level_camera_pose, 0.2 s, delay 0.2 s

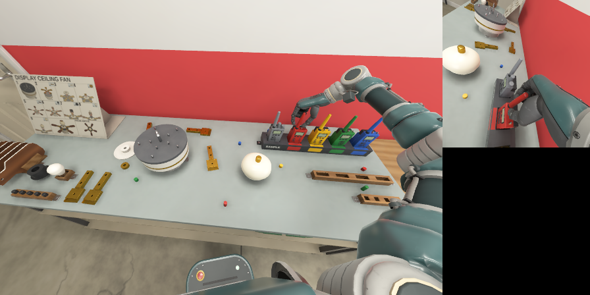R 337 428 492, -7 99 -14, -89 0 46, 14, tips 15 26 124, 15 67 126, 6 43 74, -10 41 66, -22 39 59. Base. Head -9 50. Camera 1382, 0 77 64, 100 0 0
R584607373493599486411500546014t500500500i500500500m500500500r500500500l500500500 B500500500 E500500

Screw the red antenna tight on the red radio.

R584607373496599485405500530014i501500500r500500499
